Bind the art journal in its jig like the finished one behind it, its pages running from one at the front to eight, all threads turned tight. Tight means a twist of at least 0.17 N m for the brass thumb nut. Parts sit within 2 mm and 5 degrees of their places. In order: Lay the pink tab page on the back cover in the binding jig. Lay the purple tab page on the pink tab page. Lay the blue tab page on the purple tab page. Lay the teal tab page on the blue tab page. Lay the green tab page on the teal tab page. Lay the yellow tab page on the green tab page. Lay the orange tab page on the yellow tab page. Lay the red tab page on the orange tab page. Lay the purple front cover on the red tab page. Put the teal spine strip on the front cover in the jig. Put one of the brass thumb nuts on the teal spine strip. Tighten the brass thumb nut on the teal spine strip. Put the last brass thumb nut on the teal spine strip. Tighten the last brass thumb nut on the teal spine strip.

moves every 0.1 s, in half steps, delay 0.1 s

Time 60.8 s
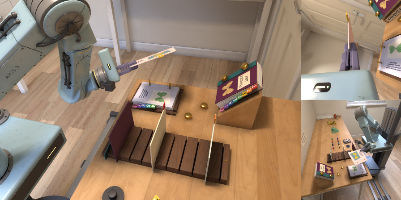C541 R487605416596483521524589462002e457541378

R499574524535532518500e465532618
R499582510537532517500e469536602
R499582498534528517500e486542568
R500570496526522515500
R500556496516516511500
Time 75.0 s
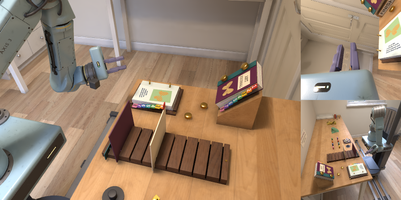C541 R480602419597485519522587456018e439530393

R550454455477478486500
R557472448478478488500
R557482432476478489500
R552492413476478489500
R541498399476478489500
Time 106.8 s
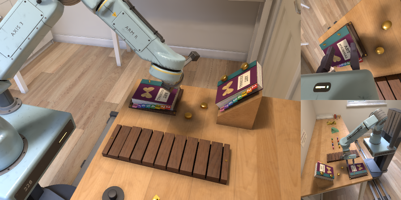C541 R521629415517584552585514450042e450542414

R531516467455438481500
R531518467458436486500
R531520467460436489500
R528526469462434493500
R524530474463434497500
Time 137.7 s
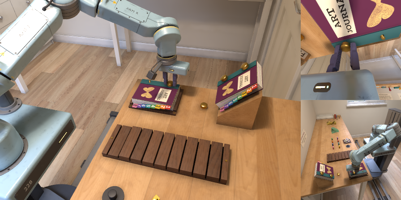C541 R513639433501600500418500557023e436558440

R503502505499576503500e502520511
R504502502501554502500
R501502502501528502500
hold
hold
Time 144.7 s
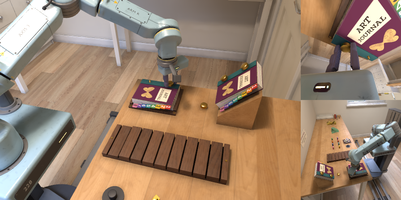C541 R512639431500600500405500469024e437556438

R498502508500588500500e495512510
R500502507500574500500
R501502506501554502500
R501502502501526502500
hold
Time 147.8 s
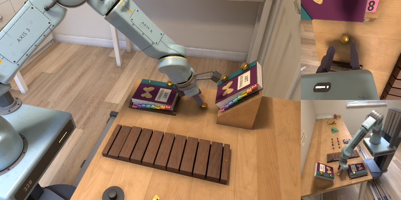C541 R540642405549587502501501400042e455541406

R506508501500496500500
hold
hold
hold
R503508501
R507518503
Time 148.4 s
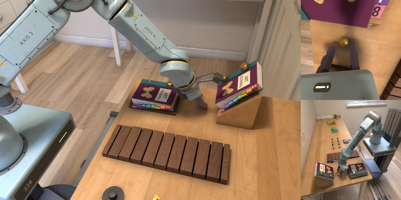C541 R541643405550587502504500400042e457543405

R510526505
R511526507
R510522508
R505512508499500498460
R501504506499500498460
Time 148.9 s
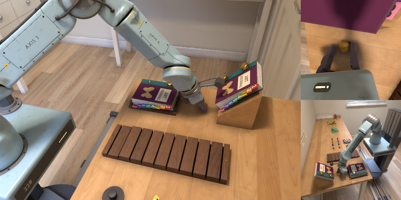C541 R544649407550587502504500400042e460548407

R501500502500500500460
hold
hold
hold
R498498501
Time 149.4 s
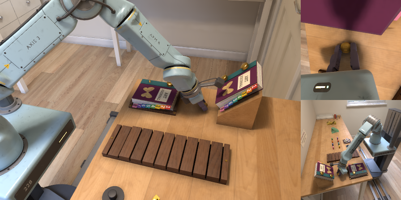C541 R544650407550587502504500400023e460548407

R493490500
R487478498
R475460501
R460446508
R441440523
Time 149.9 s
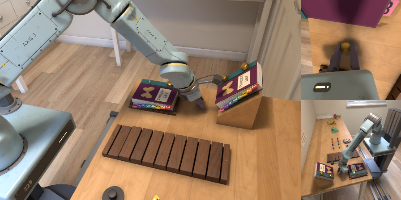C541 R540643408550586502504500400023e454540408

R426442537
R417446549
R412454552
R407466555
R407478555e414470537
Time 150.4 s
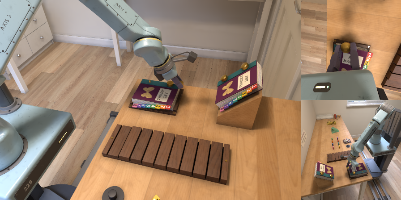C541 R518628419550586502504500400023e431527417

R407490555
R406502554
R419512548
R441518537
R472520520
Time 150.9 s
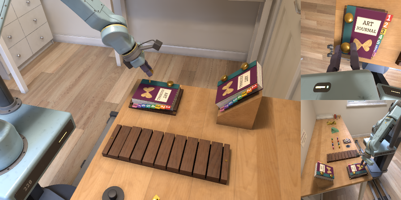C541 R494628433550586502504500400023e412524426

R497518507
R507512500
R506506501
hold
hold
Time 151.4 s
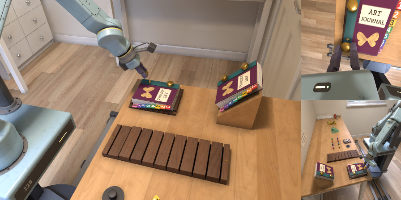C541 R493631435550586502504500400023e414525427

hold
R514514500
R528528499
R521528499
R506516501
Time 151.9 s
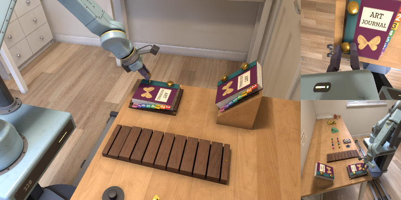C541 R497635435550586502504500400023e420528427

R500510500
R502512499
R500510500
R500508500
R500502500
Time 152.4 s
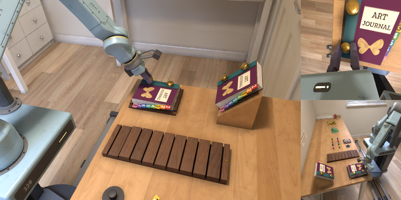C541 R497638435550586502504500400023e422529426

R500504500
hold
hold
R500504500501500502510
R502504499501500502508
R502504499500500500500
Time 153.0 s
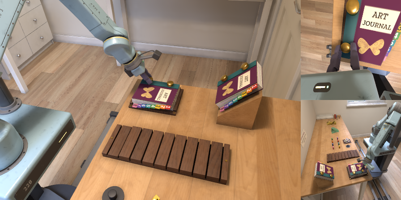C541 R497638435550587502504500400026e423529426

R501500502
R501498502498486508500
R504496500497460521500
R508494497493440530500
R509496499490436532500e553496448
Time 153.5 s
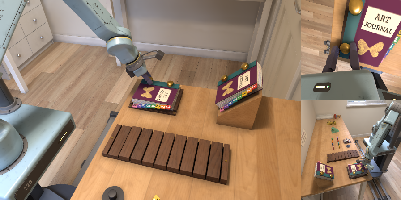C541 R498638434539591509524499403031e430526417

R505500504486436530500
R507502503482436528500
R505504504478436525500
R505502504474436523500e519538526
R505502504478438518500
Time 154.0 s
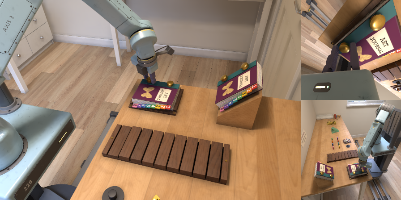C541 R499639435507600507576499435031e439532416

R503502508488442507500e503520520
R504500507498434501500e503506508
R500500512500414500500e510498489
R502500511499402498500
R498500513501398497500
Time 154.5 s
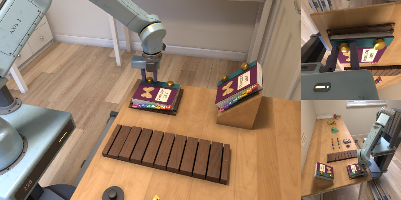C541 R500639437500600500600500500031e442534416

R495498515500396500500
R493500511500396500500
R492500510499398498500
R490498506499400498500
R489498505500410500500e503496489
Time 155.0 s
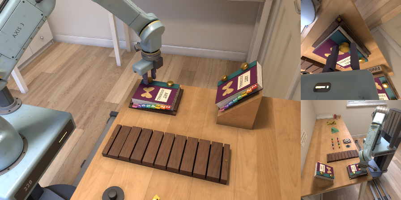C541 R498639441500600500555500584031e446533409

R490500499500426500500e490496506
R492502498500450500469e487496513
R498500497500476500500
hold
hold
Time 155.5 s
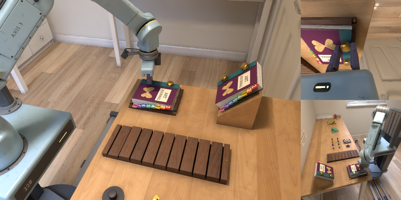C541 R497639441500600500508500600024e444532411

R500500500
hold
R502502499500512500500e493502511
R504504500500536500500e481508533
R506504499500564500500e475512544
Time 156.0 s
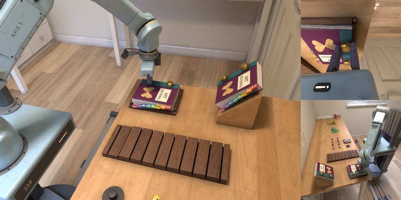C541 R497639441500600500516500599024e442533414

R508504497500590500500
R508504495500604500500
R507504493501610502500
R506504491501612502500
R504504491501610502500
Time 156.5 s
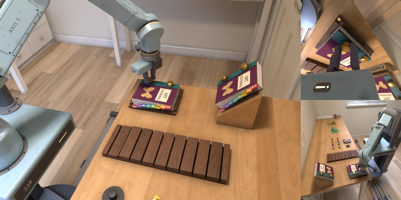C541 R499639439500600500587500549024e437536422

R502504492501612502500
R501504490501612502500
R499504491500606500500
R499504494500600500500
R497504495500592500500
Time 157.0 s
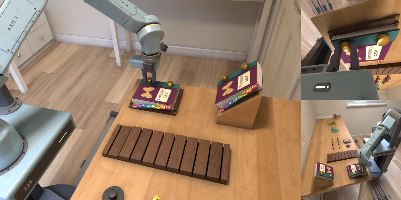C541 R499639436500600500587500452024e433539428

R495504496500598500500
R495504496501606502500
R493504497501608502500
R493504500500608500500
R494504501500604500500
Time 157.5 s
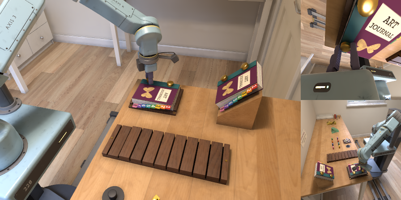C541 R496639435499600500511500401024e429541434

R494504501500604500500
R495504503500602500500
R496504505500604500500
R497504507498602501500
R497504507498598501500
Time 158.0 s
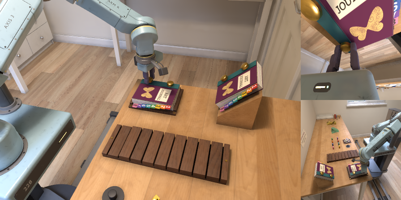C541 R494638436500600500424500435024e424544439

R500504507500598500500
R500504507500598500500
R503504508499598503500
R504504507499596503500
R504504507499596503500e491536527
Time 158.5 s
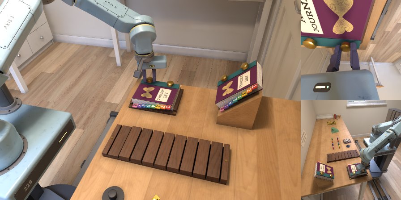C541 R493638439500600500402500520024e422547442

R506504506498590501500e487544532
R505504504500576500500e494530520
R504504502500552500500
hold
R502504499501506502500
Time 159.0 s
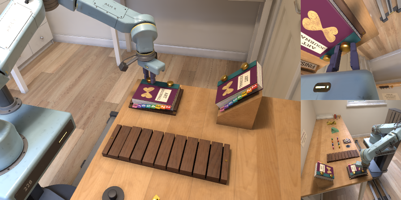C541 R494638440501600500435500576024e420554447

hold
hold
R499504498500500500510
R499504498500500500507
hold
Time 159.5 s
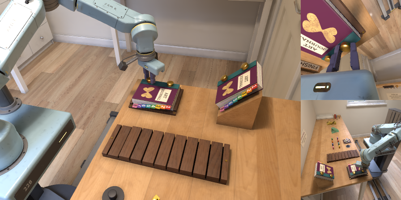C541 R494639440501600500435500576030e420554447

R502502499
R499500498500486500500
R494500499500462500500
R492500495500438500500
R493500493500420500500e503482489
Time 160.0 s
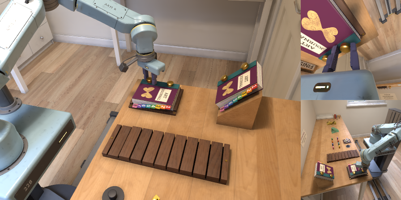C541 R494639440500600500422500562031e420552446

R495500492499410498500
R498498489499408498500
R498500489500408500500
R502500487500408500500
R504500488500404500500
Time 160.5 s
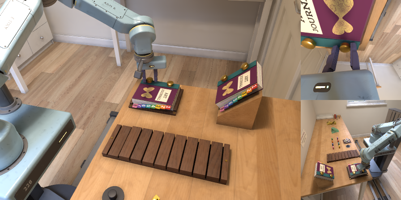C541 R493639437500600500402500482031e422548443

R505500490502404499500
R508500490502404499500e510492489
R509500492499402498500
R511500495499400498500
R511498495500402500500
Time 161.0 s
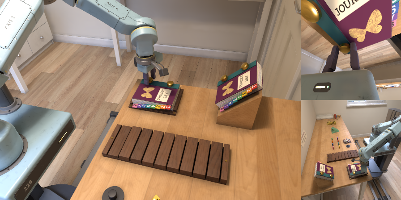C541 R495639435500600500456500410031e425545439

R512498497500400500500
R514500500502400499500
R514500503502396499500
R513500506500396500500
R511500510499394498500
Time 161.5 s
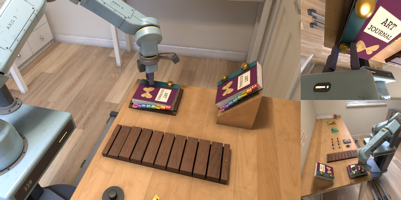C541 R498639434500600500549500413031e430542434

R509500511499396498500
R505500511500394500500e511496488
R503500512500392500500
R501498513500390500500
R500498514500390500500
